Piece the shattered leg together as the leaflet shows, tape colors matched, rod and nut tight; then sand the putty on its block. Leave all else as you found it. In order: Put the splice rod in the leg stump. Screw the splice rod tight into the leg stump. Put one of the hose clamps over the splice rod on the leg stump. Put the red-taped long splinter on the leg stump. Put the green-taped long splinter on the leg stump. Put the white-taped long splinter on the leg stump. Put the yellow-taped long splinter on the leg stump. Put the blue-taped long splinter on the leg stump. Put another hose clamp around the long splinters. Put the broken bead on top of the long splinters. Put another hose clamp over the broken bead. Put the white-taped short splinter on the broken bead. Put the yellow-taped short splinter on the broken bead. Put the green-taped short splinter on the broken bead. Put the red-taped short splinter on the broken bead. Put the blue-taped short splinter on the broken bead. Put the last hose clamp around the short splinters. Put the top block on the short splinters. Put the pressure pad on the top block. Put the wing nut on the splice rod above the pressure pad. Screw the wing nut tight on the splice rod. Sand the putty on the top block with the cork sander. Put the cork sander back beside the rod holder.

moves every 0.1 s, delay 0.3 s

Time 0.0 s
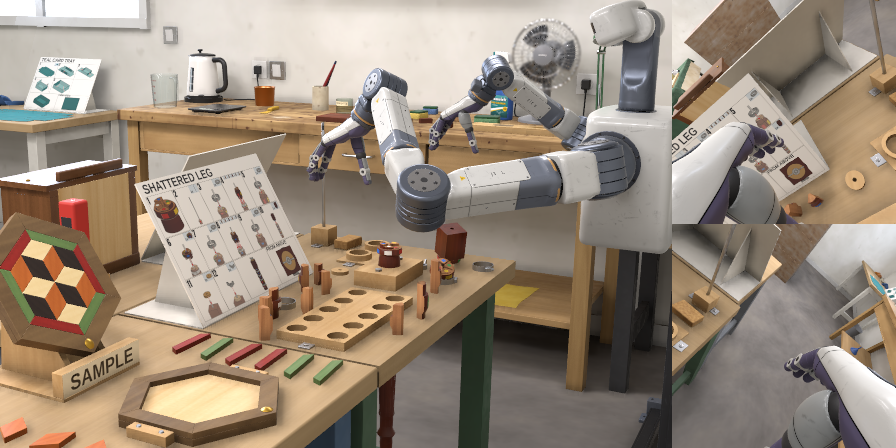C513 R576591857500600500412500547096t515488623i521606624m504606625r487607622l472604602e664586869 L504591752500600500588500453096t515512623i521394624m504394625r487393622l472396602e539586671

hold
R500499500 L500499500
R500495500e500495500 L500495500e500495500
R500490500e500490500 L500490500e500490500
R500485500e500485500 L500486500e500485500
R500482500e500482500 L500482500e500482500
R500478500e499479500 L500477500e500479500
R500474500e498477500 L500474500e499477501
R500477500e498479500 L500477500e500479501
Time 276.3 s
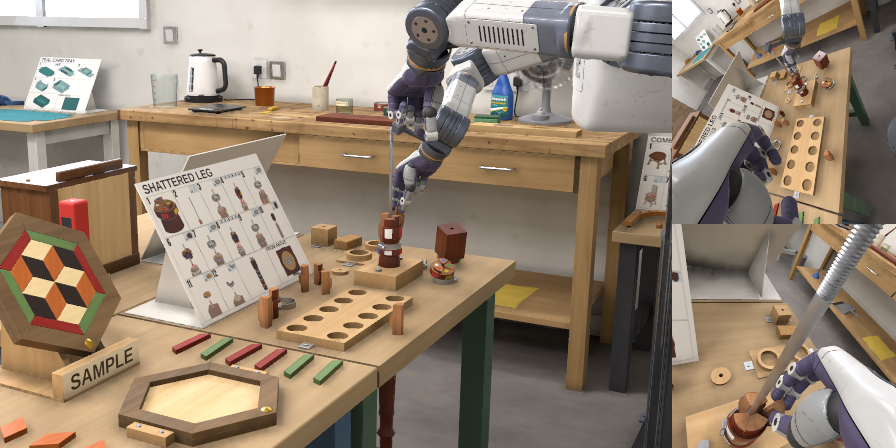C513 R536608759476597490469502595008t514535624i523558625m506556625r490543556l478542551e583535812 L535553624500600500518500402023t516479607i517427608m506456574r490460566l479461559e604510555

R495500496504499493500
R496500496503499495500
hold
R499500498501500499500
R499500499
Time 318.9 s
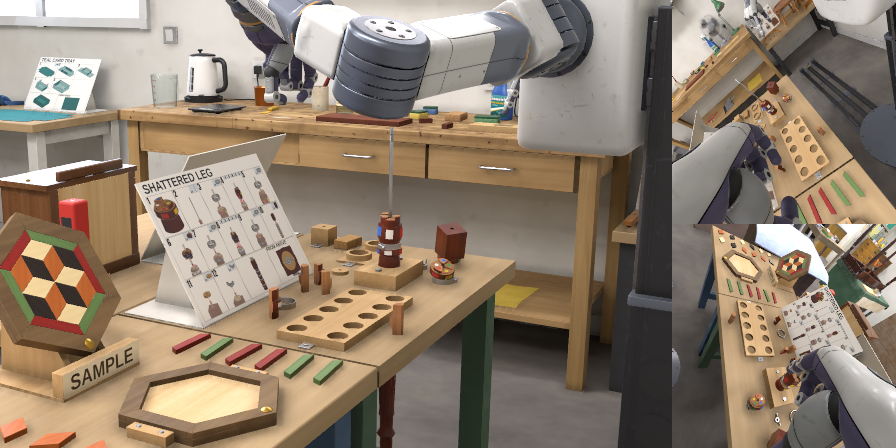C513 R601553745500600500408500461071t515488623i516605624m506543577r490542564l478540557e696504725 L483536601500600500450500413023t516479607i517427608m506456574r490460566l479461559e513517521

R483498493499489500500t500505501i499495501 L500516500
R472497488498482499500t500507500 L500524501
R462497485498476498500t500506500 L500528501
R457497482498472498500t500505500 L500526501
R454496480498470498500t500506500 L500521500
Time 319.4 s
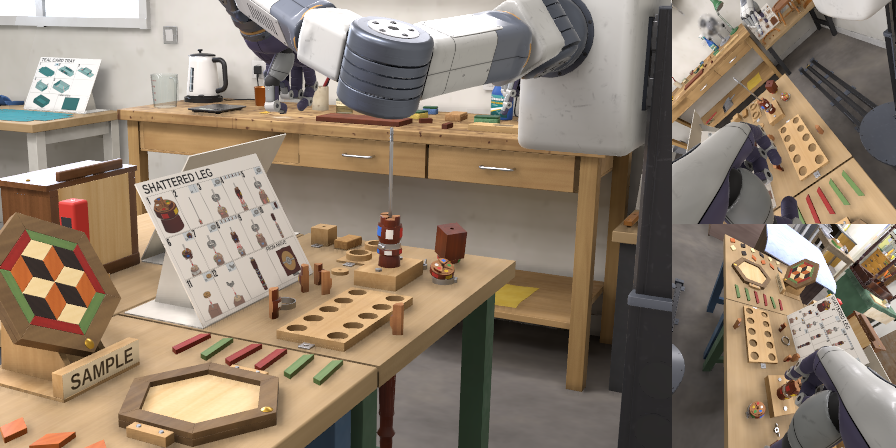C513 R596552743500600499413499451061t515493624i515595627m506544574r490540566l478539560e694504730 L483541601500600500450500413023t516479607i517427608m506456574r490460566l479461559e513517520

R453495480498470498500t500506500i500504498 L500515500
R454495480498471497500t500506500i500508498 L500509500
R455497480498470497500t500506500 L500505500
R456500481499470497500t500506500
R459505485500470498500t500505500e423507516
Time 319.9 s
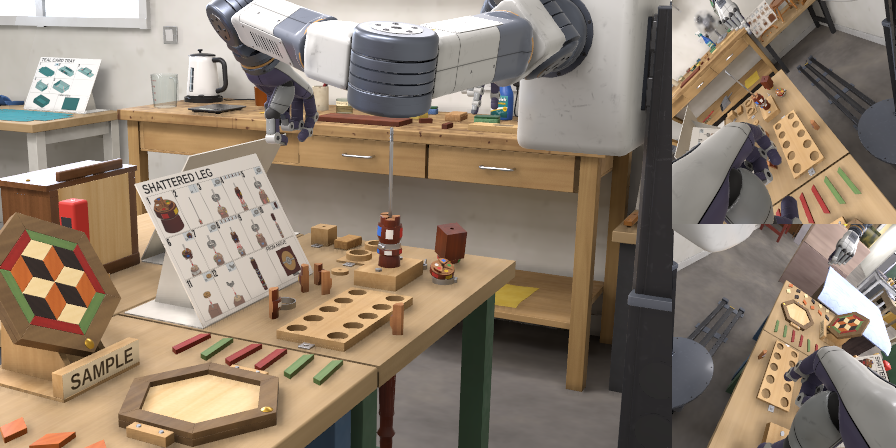C513 R574550733505600497448500415051t515503624i515594627m506544574r490540566l478539560e665508757 L484552601500600500450500413023t516479607i517427608m506456574r490460566l479461559e516517519

R464511489500470498500t500505500
R470519495500470497500t500504500
R474527500500470497500t500504500 L501499500
R480534505501471497500t500503500
R483540509501470498500t500503500e456513491
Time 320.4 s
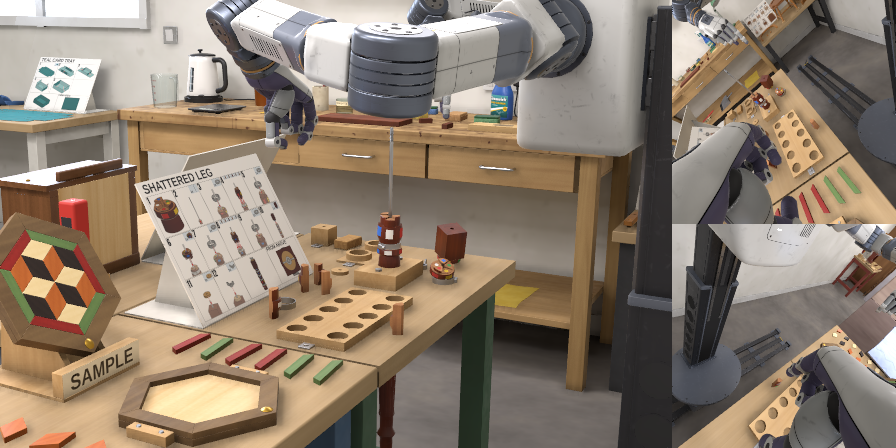C513 R553552726512599500500500400046t515511624i515601625m506544574r490540566l478539560e625513769 L484553601500600500450500413023t516479607i517427608m506456574r490460566l479461559e516517518

R486545511501470498500
R487546513502470498500t500502500
R488546513503470498500t500499500i500498501l501500500e465510487
R488546512503470498500t500506500i500492502m500500498r500500498l501501498e463499486
R488545513503470498500t500502500i500497500m499500500r499500500l501500500e465497485
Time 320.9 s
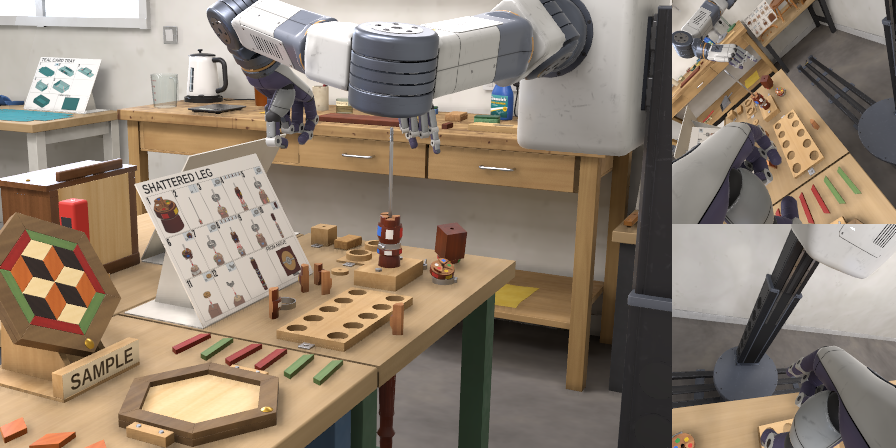C513 R544572730515599508551499414042t515515624i515601625m506544574r490540566l478539560e600520766 L484552601500600500450500413023t516479607i517427608m506456574r490460566l479461559e516517518

R488545513503470499500i500499499m500500501r500500501e470506484
R489542512502472499500t500501500i500501499m500500501r500500501l500500501e476513484
R491539511502475499500t500501500i500498499e480514485
R492534510502478500500i500496500
R493529508502481501500t500501500i500496500
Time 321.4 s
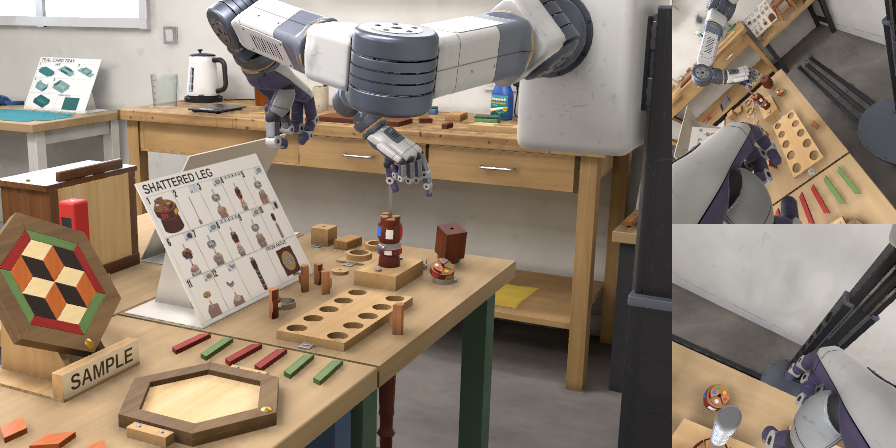C513 R537596737511598519588500452037t515518624i515596626m506544574r490540566l479539560e582524758 L484553601500600500450500413023t516479607i517427608m506456574r490460566l479461559e516517518

R494524506502484501500i500495500
R496520505502488500500t500501500
R497516504501493500500t500496500i500496500
R498513504t500496500i500495500
R498510503i500495500
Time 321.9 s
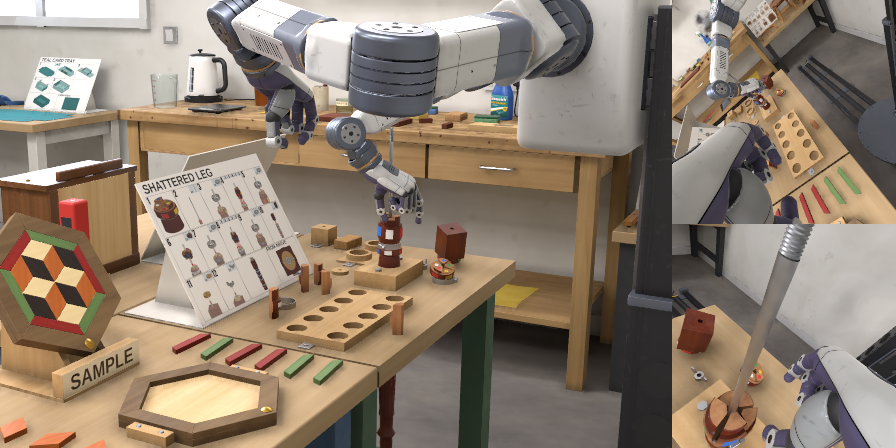C513 R533612741504597525599500485032t515519624i515590625m506544574r490540566l479539560e574530751 L484553601500600500450500413023t516479607i517427608m506456574r490460566l479461559e516517518

R499508502t500498500i500495500
Ri500495500
Ri500495500
Rt500499500i500495500
Ri500495500
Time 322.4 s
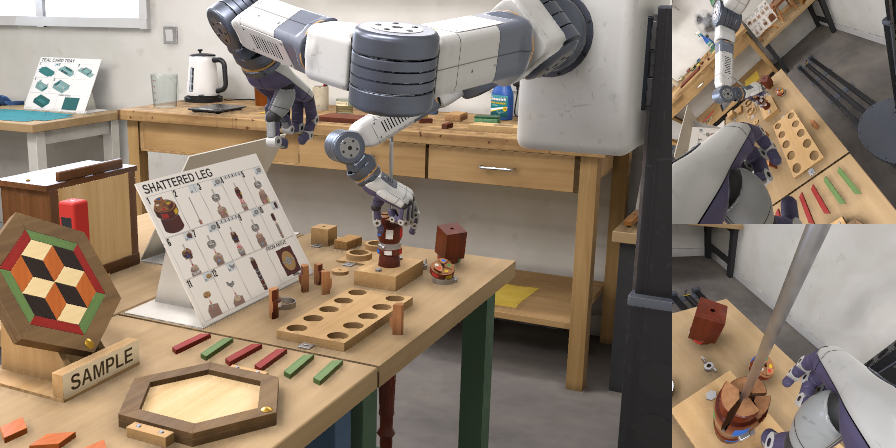C513 R532618743503597526599500489033t515515624i515582625m506544574r490540566l479539560e572533749 L484553601500600500450500413023t516479607i517427608m506456574r490460566l479461559e516517518

Ri500495500
Ri500495500
Ri500495500
Ri500495500 L499500499
Ri500495500
